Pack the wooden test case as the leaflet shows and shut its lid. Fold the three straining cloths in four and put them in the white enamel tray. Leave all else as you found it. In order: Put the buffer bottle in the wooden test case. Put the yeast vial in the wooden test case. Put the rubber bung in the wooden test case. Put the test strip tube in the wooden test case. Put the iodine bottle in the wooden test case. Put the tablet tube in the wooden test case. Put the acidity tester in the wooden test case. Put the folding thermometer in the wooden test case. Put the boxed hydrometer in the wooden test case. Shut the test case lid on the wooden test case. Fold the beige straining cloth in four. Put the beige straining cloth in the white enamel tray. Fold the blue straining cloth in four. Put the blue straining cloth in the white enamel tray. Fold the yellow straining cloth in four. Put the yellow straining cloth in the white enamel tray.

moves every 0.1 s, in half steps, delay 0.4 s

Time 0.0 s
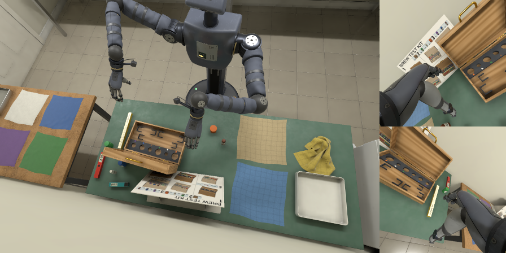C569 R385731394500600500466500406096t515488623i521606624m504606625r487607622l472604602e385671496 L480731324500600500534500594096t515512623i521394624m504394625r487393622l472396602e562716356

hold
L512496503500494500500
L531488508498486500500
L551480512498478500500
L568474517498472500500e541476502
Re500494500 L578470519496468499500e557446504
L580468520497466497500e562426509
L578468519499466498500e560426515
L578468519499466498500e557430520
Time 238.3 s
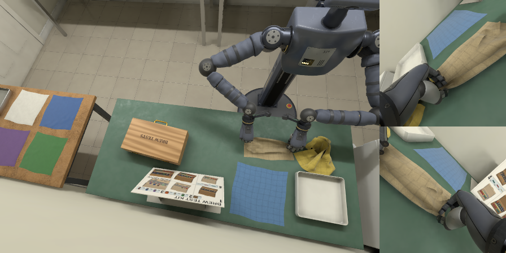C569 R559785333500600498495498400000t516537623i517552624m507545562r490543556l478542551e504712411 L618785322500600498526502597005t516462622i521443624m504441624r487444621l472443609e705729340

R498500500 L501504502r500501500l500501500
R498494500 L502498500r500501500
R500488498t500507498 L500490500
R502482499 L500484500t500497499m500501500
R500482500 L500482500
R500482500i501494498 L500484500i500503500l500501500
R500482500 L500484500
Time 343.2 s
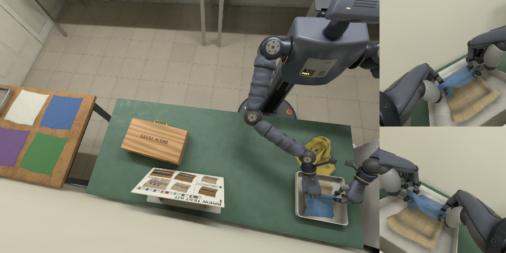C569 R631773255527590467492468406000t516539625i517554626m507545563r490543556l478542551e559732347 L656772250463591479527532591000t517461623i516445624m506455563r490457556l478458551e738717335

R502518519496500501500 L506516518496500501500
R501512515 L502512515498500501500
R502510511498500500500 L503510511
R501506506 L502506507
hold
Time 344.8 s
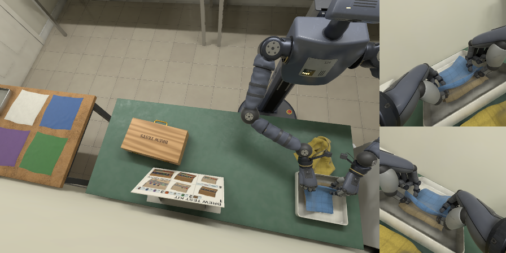C569 R633780263526590466492467406006t515532625i516561625m506544571r490541563l478540556e557739352 L658779259463590478527533590007t515468624i515437625m507457571r490460562l478461556e742724342

R501498504506500499500l500500502 L501498504507500498500r500500502l500500501
R501500506506500499500 L501500506507502498500l500500501
R501500506508500500500 L499500506507502498500
R501498504508500500500 L499498504509500498500
R501498504506500499500 L499500504509500498500
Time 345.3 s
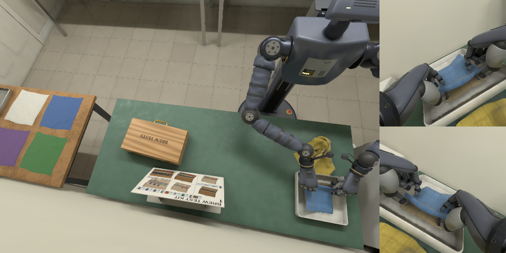C569 R633780265527592472492473404010t515530624i515564625m506544574r490540566l479539558e557738351 L658779260465592483527527592010t515471624i515435625m507457574r490460565l478461559e742721340

R501500504507500498500 L501500504507500498500
R501500504507500498500 L501500504507500498500
R499498504506500499500 L501498504506500499500
R501498504508500500500e498488493 L501500504506500499500
R501500504508500500500 L501500504507500498500
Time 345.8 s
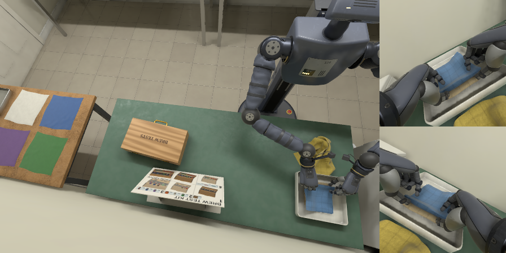C569 R633780267527594478492480402010t515529624i515564625m506544574r490540566l479539560e557736350 L658780262467594491528520594010t515471624i515435625m507457574r490460566l478461559e742718338

R501498504506500499500 L499498504507500498500
R501496504506500499500 L499494506507500498500
R501492506508500500500 L501492506507500498500e498482491
R501488506508500500500 L501488506507500498500
R502484507506498499500 L501484506507500498500
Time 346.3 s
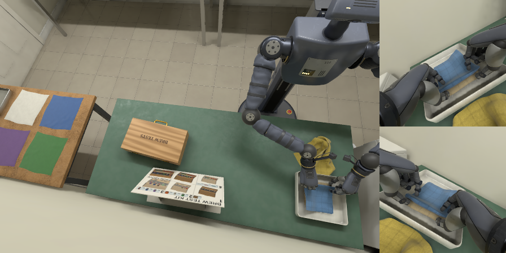C569 R634780268528595485491487401010t515529624i515564625m506544574r490540566l479539560e557734348 L658779263468595496528513595010t515471624i515435625m507457574r490460566l478461559e741716337

R501484504506500499500 L501484506507500498500
R499486504506500499500 L501486504504500499500
R501490504 L501490502504500499500
R500492502502500500500 L501492502
hold
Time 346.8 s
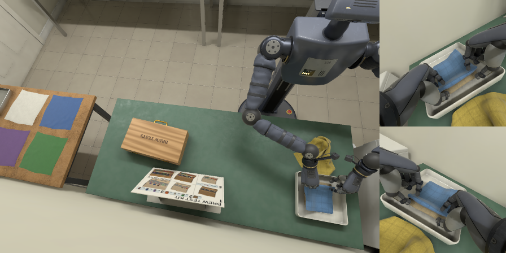C569 R634777270528595492492494401010t515529624i515564625m506544574r490540566l479539560e557732347 L659777265470595503529506596010t515471624i515435625m507457574r490460566l478461559e741712336

hold
hold
R499486506502500500500t500492500i500508500 L501484502502500499500t500509500i500491500
R495470511504498501500t500489500i500511500 L504470507503502497500t500511500i500489500
R491460520505496503500 L508462516503504495500
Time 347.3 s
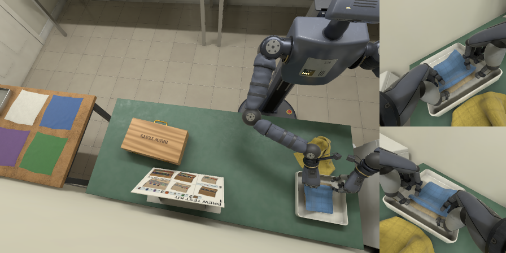C569 R634774270528596494492496400010t515529624i515564625m506544574r490540566l479539560e557731346 L659774266471596505529504596010t515471624i515435625m507457574r490460566l478461559e742710335

R488462534505496505500 L510464527504504493500
R484474548505498505500e468486505 L513474540499502494500
R484488558502498507500e467494510 L516488553498502493500
R484494564500498508500e468500513 L518494560498502491500
R486496567500498508500 L518496560498502491500
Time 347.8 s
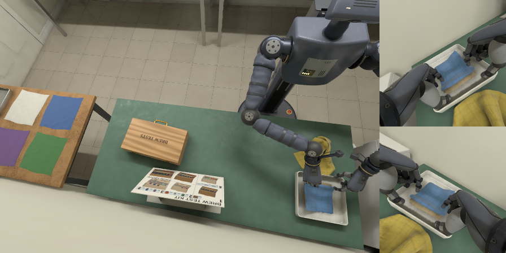C569 R633768274527596497494499400025t515519625i515575625m506544574r490540566l479539560e555729346 L660768268474596508531501595025t515481624i515425625m507457574r490460566l478461559e743707336

R484496564502496509500 L518496560498504493500
R484496564502496509500 L517496558498504493500
R484496564502498509500 L517496558500502492500
R486496565502498509500 L516496560500502492500
R486498558500498508500e483496510 L516496553498502493500e521486524
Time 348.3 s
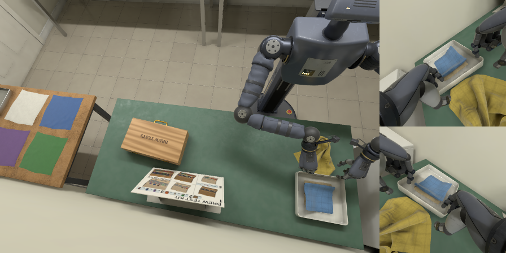C569 R628765291520598499496500400026t515519624i515575625m506544574r490540566l479539560e546728349 L665765283481598506532501595026t515481624i515425625m507457574r490460566l478461559e751704343

R488498549501498506500 L514496545498502493500
R491496537501498504500 L510498535499502496500
R495498528501498504500 L508500527501502496500
R497500514 L505500514
hold
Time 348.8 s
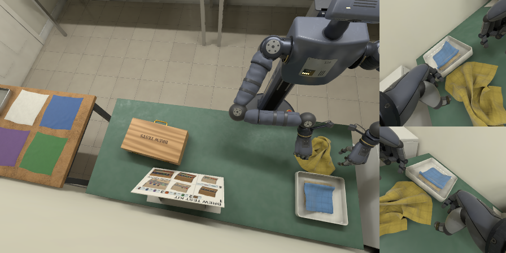C569 R624764308513599499498499400026t515519624i515575625m506544574r490540566l479539560e540728352 L670764299488599504534501594026t515481624i515425625m507457574r490460566l478461559e758702351

R500500500
hold
hold
R503502497500496498500 L492500506500506500500t500497500i500502500
R506508493501492496500 L484502515500512500500t501492499i501506499m500500498r500500498l501500499
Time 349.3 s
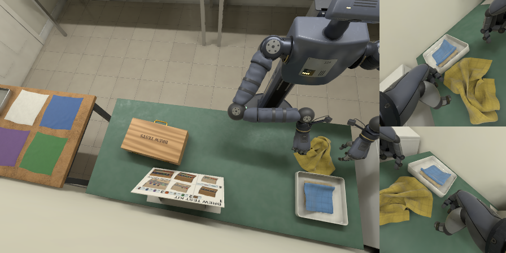C569 R622764313510599500499500400026t515519624i515575625m506544574r490540566l479539560e539728353 L672764303490599504535500594026t515481624i515425625m507457574r490460566l478461559e760701354

R505512489501490496500 L474504520500518500500t500497500i500501500m499500500r499500500l501500500
R505514487501488494500 L470506523500522500500t500502500r500500501
R510516486501486494500 L469508527500524500500m500500501r500500501
R512516486501486494500 L469508527500524500500
R512516486499486494500 L467506527500524500500
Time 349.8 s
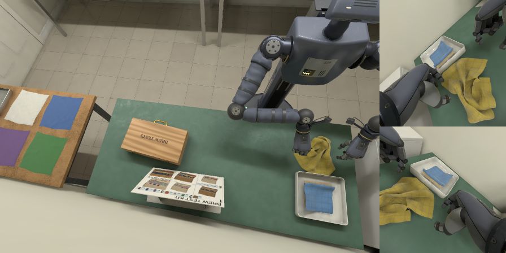C569 R624765312512599501503500400026t515519624i515575625m506544574r490540566l479539560e538728354 L669764305491599504541500591019t515477624i516428625m507457573r490460565l479461559e759701353

R508516485500486492500 L469506527500524500500
R508516485502486492500 L466506529500524502500
R508516485501486494500 L467506527500522502500
R509520488499488494500 L469510525500522500500
R509524490499490496500 L471516524500524500500
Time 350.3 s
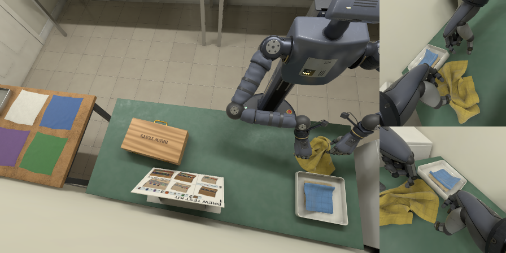C569 R626769308517598504516501401026t515519624i515575625m506544574r490540566l479539560e537729355 L661766313492600506561500579024t515480624i515426625m506457574r490460566l479461559e757703350

R506530491501492496500 L477526519500520500500
R506534493500494498500e504506501 L482536516500512500500e483512484
R507532496500496498500 L485542511500508500500
R505528495500496498500 L490542506500508500500
R505524497 L493536504500506500500
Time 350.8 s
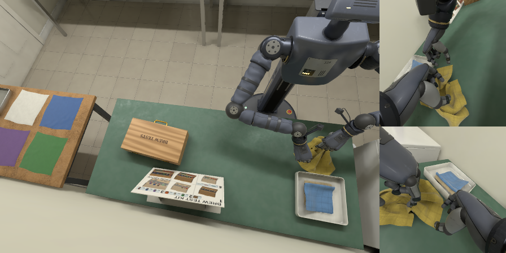C569 R629775304522597507527501404026t515519624i515575625m506544574r490540566l479539560e537731357 L652769320493599508577500564024t515480624i515426625m506457574r490460566l479461559e753706345

R504516499498498500500 L495526503500504500500
R502508500 L497514503
hold
hold
hold
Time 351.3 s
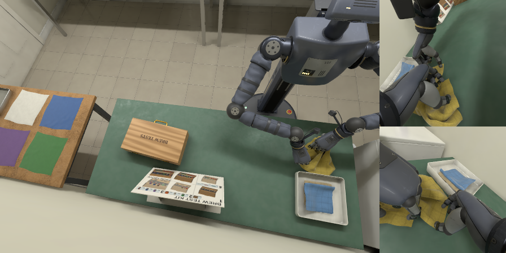C569 R630783303523597508531501405026t515519624i515575625m506544574r490540566l479539560e538733357 L649780322494599508581500558024t515480624i515426625m506457574r490460566l479461559e749710342

R499502498 L500510498
R499504498 L500520498501498502500
L500514500
L502504500500500500500
R500500500
hold
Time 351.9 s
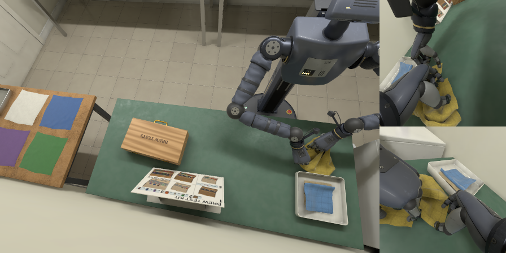C569 R630784303523597508531500405026t515519624i515575625m506544574r490540566l479539560e538734357 L649782322494600508582500558024t515480624i515426625m506457574r490460566l479461559e748711342

hold
R500502500 L500502500
L500504502
R501502502 L498506501
L498506500
R500504500
hold
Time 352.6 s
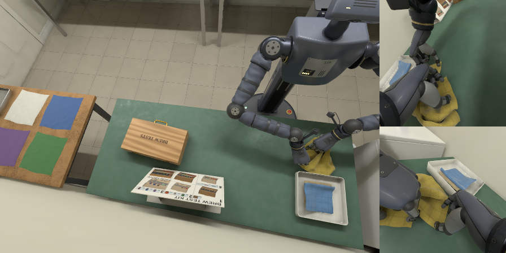C569 R630784303523597508531500405026t515519624i515575625m506544574r490540566l479539560e538734358 L649784322494599509581500558024t515480624i515426625m506457574r490460566l479461559e748712343

hold
Lt500500501
Rt499500500 L502506500
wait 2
Rt500506500i500492500 Lt500494500i500508500
Rt500502500i500499500 Li500510500
Rt500507499i500495499m500500499r500500498l500500499 L500506500i500504500
R500506500t500510498i501492498m500500497r500500497l501500497 Lt500494500i500504500
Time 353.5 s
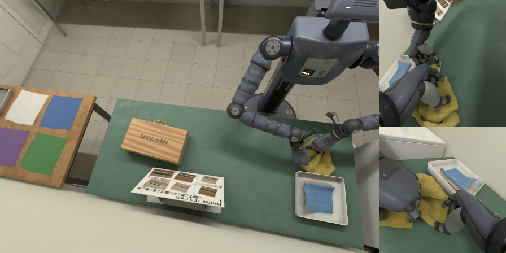C569 R631784303523597508531500405026t515519624i515575625m506544574r490540566l479539560e538734357 L649784322494599509582500558024t515480625i515426625m506457574r490460566l479461559e748713342

Rr500500497 Lt500494500
Rm500500497r500500497l501501497 Lt500498499i500501500
Rt500504500i500497500m500500497r500500497 Lt501493498i501506498m500500499r500500499l500500499
Rm500500497r500500497l500500498 Lt501490498i501509498m500500497r500500497l500500497
R500504498i500497500m500500497r500500497l500500498
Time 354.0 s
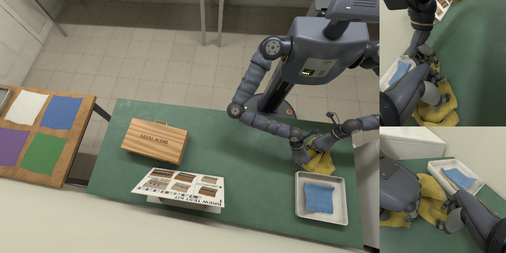C569 R631785303523597508531500405013t516527623i516567624m506544572r490540564l479539558e539734358 L649784322494599509582500558015t515475625i515434625m506457574r490460566l479461559e748713342

Rt499503500i500497500m500500497l500500498 Lm500500497r500500497l501500497
Rt499503500i500497500m500500497r500501497l500501498 L502506500i500502500m500500497r500500497
Rt499504500i500497500m500500497l500501498 L500508500t499500500i500500501m500500497r500500497l500500498
Ri500497499l500501498 Lm500500497r500500497l500500498
Ri500498500m500501498r500501499 Lt499501501i499499501m500499498r500499499l500499499
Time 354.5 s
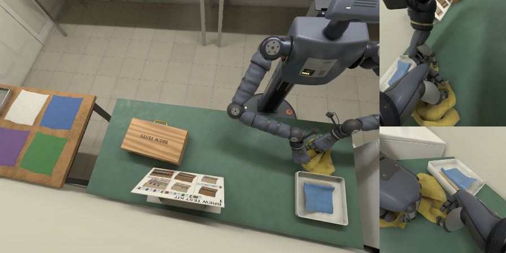C569 R631785303523597508531500405006t516532623i516562624m506544567r490540560l479540554e539734358 L649785322494599509582500558000t516465623i516443624m506457571r490460563l479461557e748713342

Rt499500500m500501500r499502500 Lm500499500
Rt499499501i499501501m500500502r499501501l500500501 Li500498501m500500501r500499501l500500501
Rm500499504r500500502l500499503 L502510499m500500502r500500502l500501502
Rt499498501i499502501m500499504r500499503 Lm500500503l500501502
Ri500501500m500500504r500499503l501499503 Lr499500502l500500502
Rt499502499i500496499 L502508499t500497499i500502499
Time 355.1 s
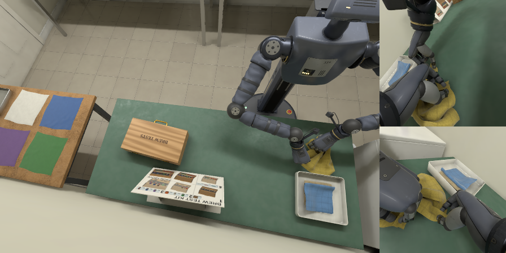C569 R631785303523597508531500405000t516536623i516558624m506545563r490542557l478541551e539734358 L648785323493599508582501558000t516465623i516444624m507456567r490459560l479460554e748713343

Rt500506498i501493498m500501499r500500499l501500500 Lt500493498i501506498m500500498r500499499l500499499
Rt500507498i501493498m500500497r500501497l500501498 L502506499t500493498m500500497r500500497l501499498
Rt500505499m500500497 Li501506498m500500497r500500497l501499498
Rm500500497r500501497l500501498 Lm500500497r500500497l501499498
R498504500l500501498 Lm500500497r500499497l500500498
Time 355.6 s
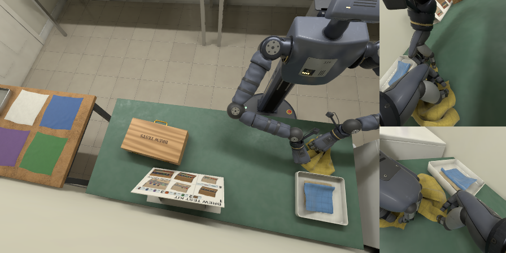C569 R631785303523597507531500405000t516536623i516559624m506544569r490541561l479540555e539734358 L648785322493599508582501558000t516464623i516444624m507456571r490459563l478460557e748713343

Ri501496499m500501498r500501498 L502506500t501494499m500500497l500500498
R498502500m500501498 L502502500m500500497r500499498l500500498
R498496500t499504499 L504494501500502498500m500499498l500499498
R497488497i500495499 L502484500500504498500t501494498i501506498r500499499
R497480497 L502474500500504500500
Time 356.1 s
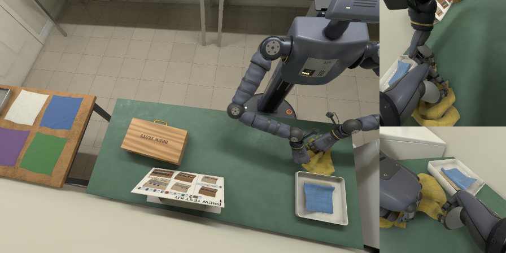C569 R631785303523597507531500405000t517540622i516555623m507544564r490542557l478541552e539734358 L648785322493599508582501558000t515462623i517446624m507456566r490459559l479459553e748713343

R496478499 L501472502500506500500
R494478499500498500500t500506498i501494498 L501476502500510500500
R492480498 L502480500500512500500
R490480498 L500482500500512500500
R488480499 L500484502502514500500
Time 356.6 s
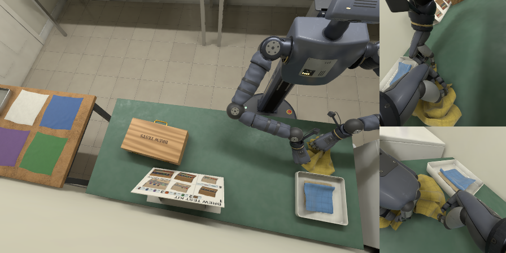C569 R630783302523597508531500405000t516540623i516555624m507545563r490543556l478542551e538733357 L649782322494599509583500556000t515461623i517446624m507455563r490457556l478458551e749711343

R486482499500500502500 L500484502500514500500
R486482497 L500484500500512500500
R486482497 L502484500500512500500
R486482497500498502500 L502484500500512500500
R486482499 L500484502500514500500
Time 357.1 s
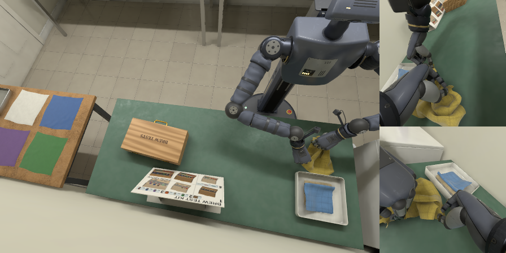C569 R628777302523597508532500405000t516540623i516554624m507545562r490543556l478542551e536730357 L649776323495599510589500546000t515461623i517446624m507455563r490457556l478458551e750706342

R486482499 L500484502500514500500
R486482497 L500484502500512500500
R488484497500498502500 L501486502502512500500
R488486499 L501488502500510500500e495484495
R490488500 L500490500500508498500e498484493
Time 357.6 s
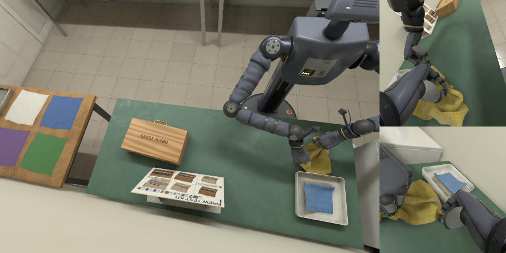C569 R624772301521597508533500406000t516540623i516554624m507545562r490543556l478542551e533727357 L650771323496599510594500535000t515461623i517446624m507455563r490457556l478458551e750702341

R494490499 L500492502500508500500
R496494499 L500494502
hold
L500500500
hold
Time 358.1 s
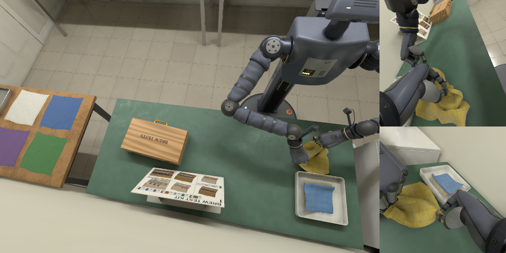C569 R621768301520598507534500406000t516540623i516554624m507545562r490543556l478542551e530724357 L650768323498599510597500525000t515461623i517446624m507455563r490457556l478458551e749699340

R498500500
hold
hold
hold
R500498500 L500498500
R494492499498500501500 L498492500500506498500
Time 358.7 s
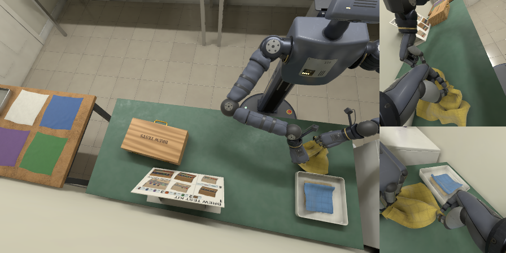C569 R620767301520598507534500406000t516540623i516554624m507545562r490543556l478542551e530724357 L650767324498599510597500523000t515461623i517446624m507455563r490457556l478458551e750698340

R490484500e490484500 L496486499500512498500
R482474500498500501500 L494478499499516498500
R479468501496500501500 L494474499499520498500
R477466501495500503500 L492472498499524496500
R475466500495502503500 L492470500499524496500
R478466499496502501500 L492470498500522498500
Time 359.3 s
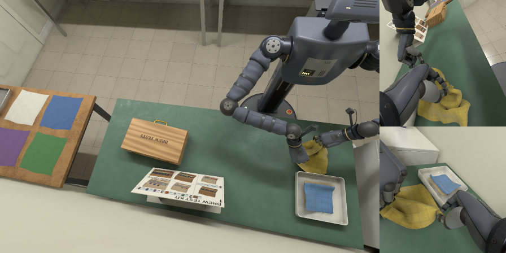C569 R618764300519598506534499406000t516540623i516554624m507545562r490543556l478542551e529722357 L649765323499599511598499517000t515461623i517446624m507455563r490457556l478458551e749698339

R478468499496500501500 L492472498500522498500
R477466501495500503500 L494472499499522496500
R476466498495500503500 L494470499499522496500
R476468498496500501500 L492470500499522496500
R476468498496500501500 L492472498499522496500
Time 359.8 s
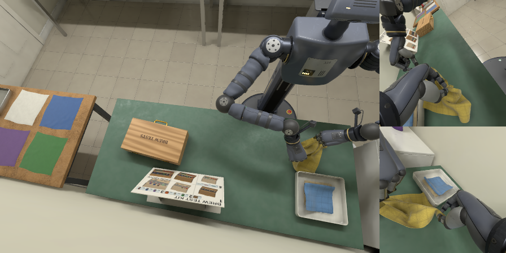C569 R612755300518598501533495406000t516540623i516554624m507545562r490543556l478542551e524717360 L647757323504599509600496496000t515461623i517446624m507455563r490457556l478458551e745695336

R476468498495500503500 L492472498499522498500
R476468496495500503500e495490505 L491470496499522498500e478482482
R476468496e483476510 L489470495499522498500
R474470496496500501500 L487468493499522498500
R472468495 L485468492497522497500
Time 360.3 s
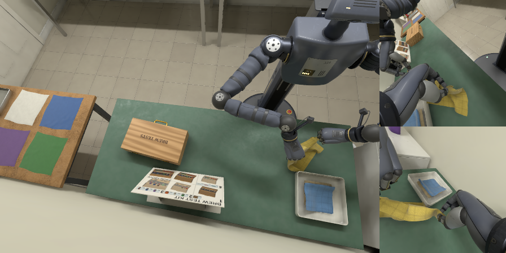C569 R605746299516599497533491406000t516540623i516554624m507545562r490543556l478542551e519713362 L646749322510599507596492475000t515461623i517446624m507455563r490457556l478458551e740692331

R474468496496498501500 L484468490494522499500
R475468494496498501500 L482466489494522499500
R475470494496500501500 L482466489496522499500
R473470493496500501500 L482466489497522497500
R474470496496500501500 L482466487495522497500
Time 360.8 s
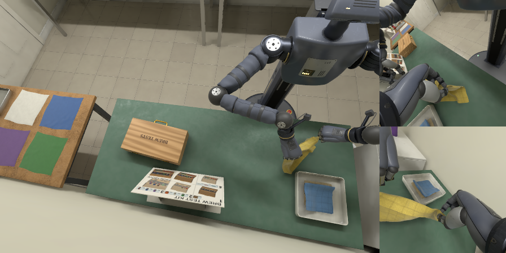C569 R598737298514599493533488406000t516540623i516554624m507545562r490543556l478542551e515707365 L642740320513599502589490455000t515461623i517446624m507455563r490457556l478458551e733688326

R472468495496500501500 L482466489494522499500
R474468496496498501500 L482466489496522499500e468480488
R475468494 L482466487496522499500e466474489
R475470494496500501500 L482466487494522499500e466480489
R473470493496500501500 L482466489494522499500e465482491
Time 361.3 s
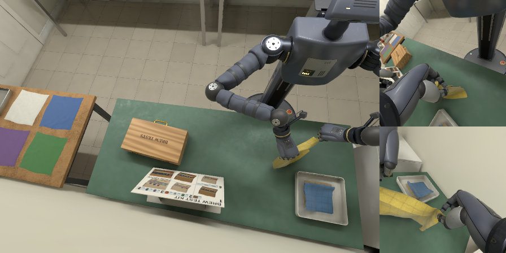C569 R591729296513598489534485407000t516540623i516554624m507545562r490543556l478542551e511703369 L637731317514599494577486438000t515461623i517446624m507455563r490457556l478458551e724684322

R474470496496500501500 L482466489496522499500
R478472497 L486470490496520499500
R481476495498500501500 L488474491496516499500
R484482496498498501500 L489480493496514499500
R488486497498498501500 L493486496498510500500
